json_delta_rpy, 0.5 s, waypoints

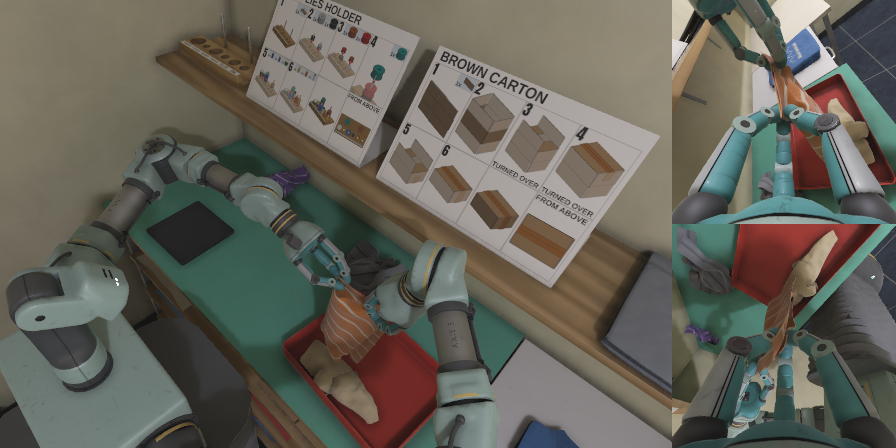R 462 -210 331, 3 34 -94, -100 5 -2, 0, tips 0 -10 148, 5 5 148, -5 5 148. L 467 -100 330, 12 -91 -40, -99 -6 -15, 0, tips 0 8 148, 3 -6 148, -7 -5 148. Base. Camera 47 -437 1043, 53 46 -71, 70 -71 6

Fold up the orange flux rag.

{"right": {"position": {"x": 16.1, "y": -65.7, "z": -5.1}, "rotation": {"roll": 0.0, "pitch": -2.0, "yaw": -0.4}, "grip": 0.29, "thumb": {"thumb_x": 0.0, "thumb_y": 30.4, "thumb_z": -20.7}, "index": {"index_x": -33.9, "index_y": -21.7, "index_z": -32.8}, "middle": {"middle_x": 32.2, "middle_y": -20.1, "middle_z": -31.3}}, "left": {"position": {"x": 17.6, "y": -66.0, "z": -14.2}, "rotation": {"roll": -7.1, "pitch": -2.8, "yaw": 1.3}, "grip": 0.29, "thumb": {"thumb_x": 0.0, "thumb_y": -29.9, "thumb_z": -20.8}, "index": {"index_x": -31.7, "index_y": 22.6, "index_z": -31.7}, "middle": {"middle_x": 34.5, "middle_y": 20.2, "middle_z": -31.8}}}
